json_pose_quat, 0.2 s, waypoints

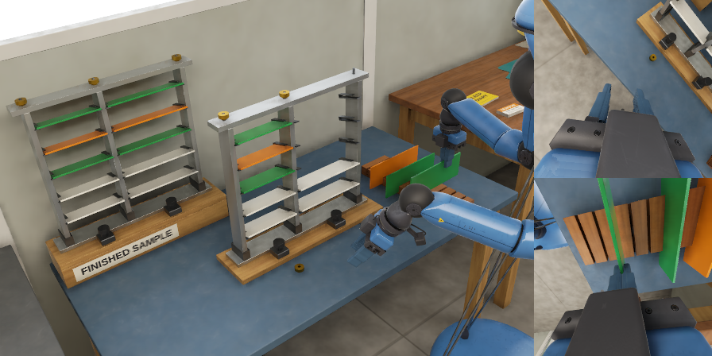R 297 -391 135, 1 -3 -100, 86 -50 2, 4. L 413 232 204, 59 3 -81, 15 -99 7, 42. Base. Camera 117 1239 1074, 39 -76 -52, -90 -42 -7
{"right": {"position": [0.297, -0.391, 0.135], "rotation": [0.014, 0.866, 0.499, -0.003], "gripper": 0.004}, "left": {"position": [0.413, 0.232, 0.204], "rotation": [0.011, 0.947, 0.082, 0.309], "gripper": 0.042}, "base": [0.000, 0.000, 0.000]}

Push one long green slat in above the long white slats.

{"right": {"position": [0.352, -0.332, 0.179], "rotation": [0.119, 0.858, 0.497, 0.038], "gripper": 0.000}, "left": {"rotation": [0.012, 0.948, 0.081, 0.308]}}
